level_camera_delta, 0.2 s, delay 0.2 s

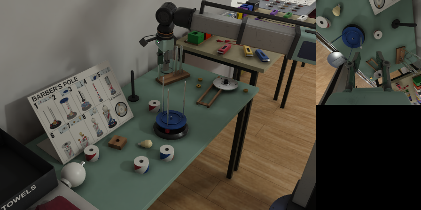R 23 589 1176, -5 99 11, -41 -12 90, 44. Base. Camera 893, 0 56 83, 100 0 0

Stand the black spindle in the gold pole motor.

R429528591493542498500 B500500500
